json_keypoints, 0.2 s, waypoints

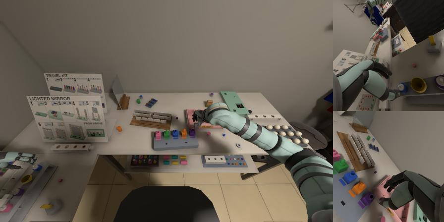R 458 -162 184, 0 0 -100, 99 17 0, 24, tips 12 21 104, 20 58 106, 5 58 106. L 257 646 134, 0 0 -100, -46 89 0, 40, tips 13 -13 105, 20 -66 106, 6 -66 105. Base. Head 0 45. Camera 93 3 673, 68 0 -73, 0 -100 0
{"right": {"points": [458.2, -161.8, 303.6, 435.9, -166.2, 183.7, 479.5, -158.6, 183.5], "thumb": [12.4, 21.1, 104.1], "index": [20.3, 58.0, 105.5], "middle": [5.2, 57.9, 105.6]}, "left": {"points": [257.4, 646.4, 254.1, 243.1, 672.9, 134.2, 270.9, 619.5, 134.1], "thumb": [12.9, -12.9, 104.6], "index": [20.0, -65.6, 105.8], "middle": [5.7, -65.8, 105.4]}, "base": [0.0, 0.0, 0.000], "head": [0.001, 0.786]}

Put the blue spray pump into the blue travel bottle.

{"right": {"points": [457.9, -162.1, 303.5, 435.4, -167.2, 183.5, 480.4, -159.1, 183.5], "thumb": [12.4, 20.8, 104.2], "middle": [5.2, 57.8, 105.7]}, "left": {"points": [258.5, 645.0, 245.7, 244.1, 672.0, 125.9, 271.6, 619.2, 125.5], "thumb": [12.8, -13.5, 104.6], "index": [20.0, -65.9, 105.8], "middle": [5.7, -65.2, 105.4]}, "base": [0.0, 0.0, -0.001]}
